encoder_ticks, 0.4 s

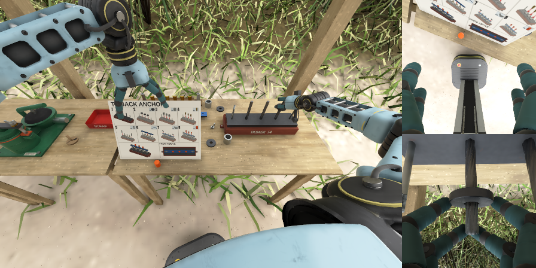R joints 46 83 -68 70 -101 18 107, 546 -667 179, 72 -27 -64, 36 93 1, 46, tips 18 -28 131, 19 34 131, -19 7 126, -19 -7 126. L joints 110 8 -94 66 -71 97 -32, 515 7 388, 0 0 -100, 0 -100 0, 112, tips 19 66 131, 19 -66 131, -19 -66 131, -19 66 131. Torso joints 781. Base. Camera 125 -31 676, 59 -23 -77, -36 -93 0
2571,2992,1275,2839,904,2257,3267,46,18,-28,131,19,34,131,-19,7,126,-19,-7,126,3305,2144,974,2794,1240,3153,1678,112,19,66,131,19,-66,131,-19,-66,131,-19,66,131,781,0,0,2048

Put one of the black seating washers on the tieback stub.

2511,2884,1261,2705,992,2164,3162,31,18,-15,128,19,9,125,-19,5,125,-19,-5,125,3305,2146,974,2796,1240,3153,1679,112,19,66,131,19,-66,131,-19,-66,131,-19,66,131,781,0,0,2048
